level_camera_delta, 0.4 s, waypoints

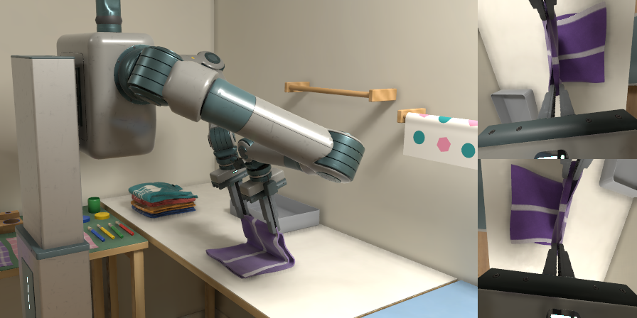R 106 509 1486, 25 95 17, 80 -30 53, 4. L 16 508 1627, 25 95 16, -79 30 -53, 10. Base. Camera 631, 0 20 98, 100 -1 0

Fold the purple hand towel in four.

R474510482507500490499 L474511482507500490495 B500500499
